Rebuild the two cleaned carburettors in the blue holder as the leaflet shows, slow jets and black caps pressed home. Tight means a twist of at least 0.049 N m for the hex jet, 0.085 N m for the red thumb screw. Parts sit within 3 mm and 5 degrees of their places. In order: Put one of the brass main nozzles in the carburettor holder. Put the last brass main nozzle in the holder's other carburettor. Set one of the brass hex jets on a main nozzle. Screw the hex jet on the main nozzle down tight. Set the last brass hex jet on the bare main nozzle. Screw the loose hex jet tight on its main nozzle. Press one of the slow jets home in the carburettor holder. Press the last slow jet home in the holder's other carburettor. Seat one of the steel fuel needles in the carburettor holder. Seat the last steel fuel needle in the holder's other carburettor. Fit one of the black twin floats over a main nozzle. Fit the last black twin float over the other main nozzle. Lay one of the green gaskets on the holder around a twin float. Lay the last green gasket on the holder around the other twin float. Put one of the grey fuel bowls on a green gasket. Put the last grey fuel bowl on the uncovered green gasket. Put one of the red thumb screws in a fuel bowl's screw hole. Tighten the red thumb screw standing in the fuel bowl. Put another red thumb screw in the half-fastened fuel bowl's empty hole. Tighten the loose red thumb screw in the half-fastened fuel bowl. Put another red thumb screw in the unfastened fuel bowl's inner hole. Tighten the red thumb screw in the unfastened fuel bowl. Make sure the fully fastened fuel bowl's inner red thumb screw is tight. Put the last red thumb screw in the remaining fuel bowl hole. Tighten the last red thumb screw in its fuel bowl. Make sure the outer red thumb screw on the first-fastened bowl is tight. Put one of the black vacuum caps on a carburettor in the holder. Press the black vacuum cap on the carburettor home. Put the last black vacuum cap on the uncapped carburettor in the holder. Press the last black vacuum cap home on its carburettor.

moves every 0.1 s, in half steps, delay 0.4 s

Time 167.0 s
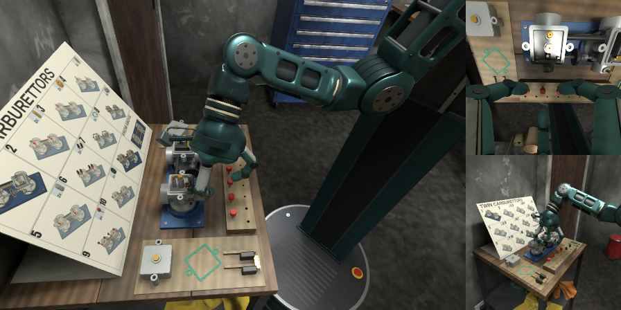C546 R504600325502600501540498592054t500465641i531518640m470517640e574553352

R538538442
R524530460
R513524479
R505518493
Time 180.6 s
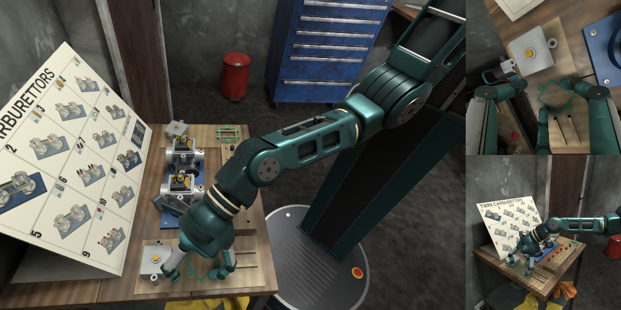C546 R490620295479596482572528564059t500463652i533519653m467519652e573552345

hold
hold
hold
hold
hold
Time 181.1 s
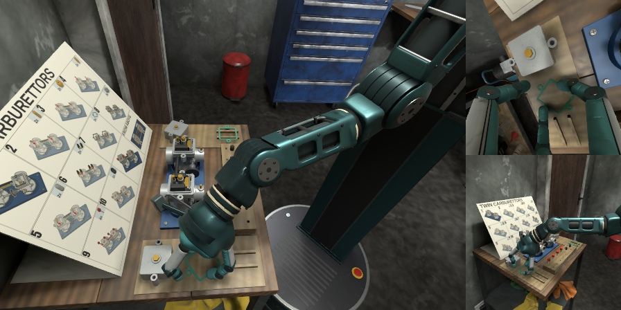C546 R491620295479596482572528564052t500467652i530518652m469518652e573552345

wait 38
R500496500
R500480500
R499456497
R501430498
R499412502500498500500
R496410516501486498500
R489416532503472497500
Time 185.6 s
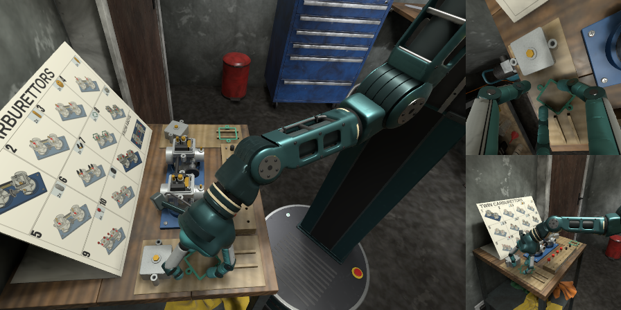C546 R490616295479596482572528564052t500467652i531518653m469518652e574553345

R482432551503456497500
R474448565503442497500
R469470582501428496500
R468484591501420498500
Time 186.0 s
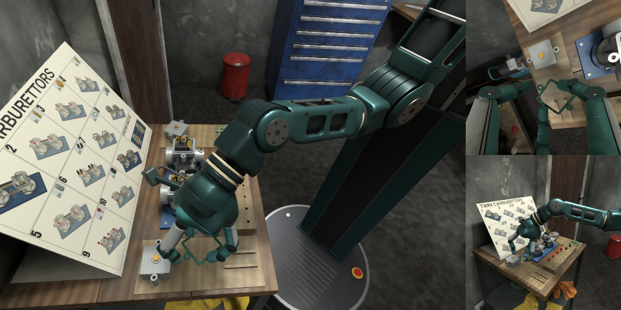C546 R490598298481596481566527571052t500467652i531518653m469518652e573553347

R471492583498426499500
R476492566496438500500
R485494548496456500500
R492496531497470501500
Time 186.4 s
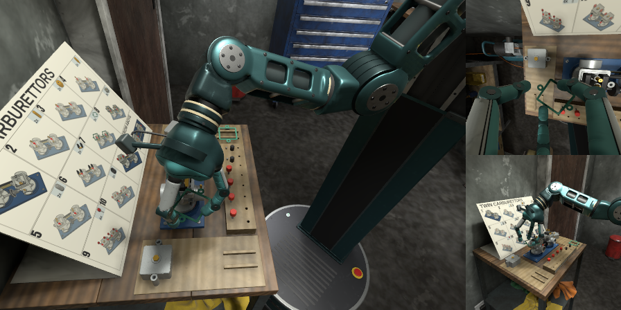C546 R485591313493597476527525593052t500467652i531518653m469518652e559547352

R496498516500484500500
hold
hold
hold
